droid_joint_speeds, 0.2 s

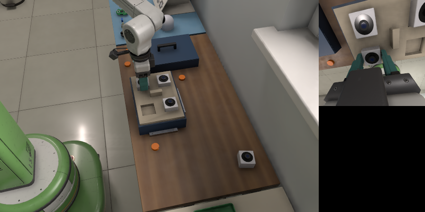R joints -89 62 138 126 -38 -75 -54, 497 33 83, 0 0 -100, -5 -100 0, 50. Torso joints 598. Base. Camera 404 -672 832, 13 61 -78, 97 -24 -2

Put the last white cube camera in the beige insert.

[0.07, 0.05, -0.22, 0.27, -0.15, -0.28, -0.10, 0.47, 0.000, 0.000, 0.000, 0.00]
